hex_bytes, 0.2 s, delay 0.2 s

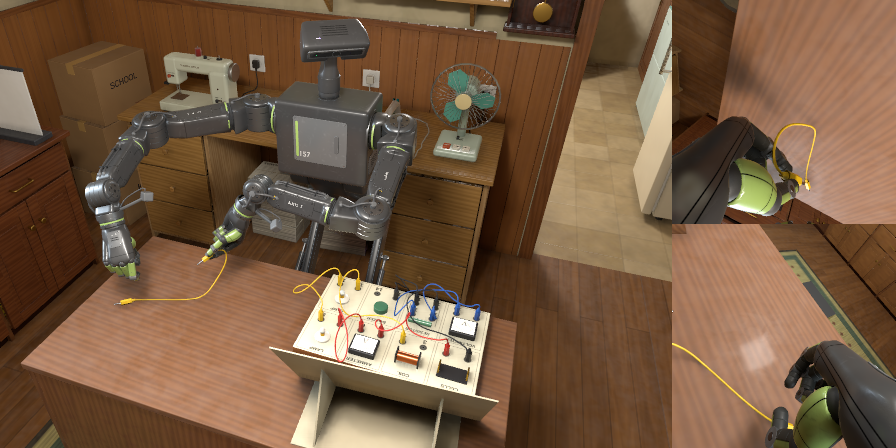R -506 935 1094, 12 97 22, 24 18 -95, 12, tips 17 28 106, 17 67 108, 6 44 74, -10 40 66, -22 39 59. L -317 904 1130, -75 41 -52, -5 -82 -57, 0, tips 15 -37 124, 16 -58 125, 7 -44 63, -10 -42 56, -22 -41 51. Base. Camera 1827, 1 58 82, 100 -1 0

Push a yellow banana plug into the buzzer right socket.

67B7FF98074F743836DE08008008008008008008008008008008008008008008007E8815803887AC2650FFF800800800800800800800800800800800800800800800800800800
